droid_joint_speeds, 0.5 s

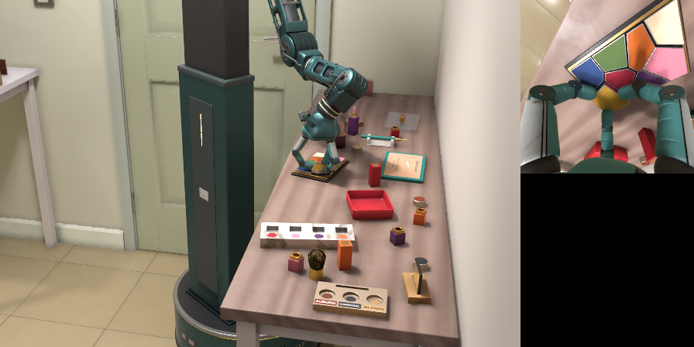R joints 103 27 63 -37 -108 -68, -72 -394 21, 0 0 -100, 76 -65 0, 36, tips 0 -26 136, 23 13 137, -23 13 137. Torso joints 777. Base. Camera -1196 -1490 710, 59 70 -41, 77 -64 0

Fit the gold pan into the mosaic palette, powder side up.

[0.00, 0.01, -0.05, 0.01, 0.04, 0.03, 0.86, 0.000, 0.000, 0.000, 0.000, 0.000, 0.000, 0.000, 0.000, 0.000, 0.000, 0.000, 0.000, 0.000]
